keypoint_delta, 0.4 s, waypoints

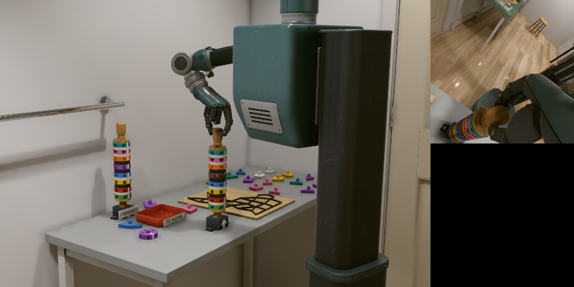R 8 258 1592, 0 100 0, 84 0 -55, 26, tips 17 25 124, 24 66 125, 6 66 125, -10 43 56, -22 42 51. Base. Camera 557, 0 18 98, 100 0 0

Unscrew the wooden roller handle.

R501502500531499528470500474t500497500i500504500m500504500r500500501l500500500 B500500500
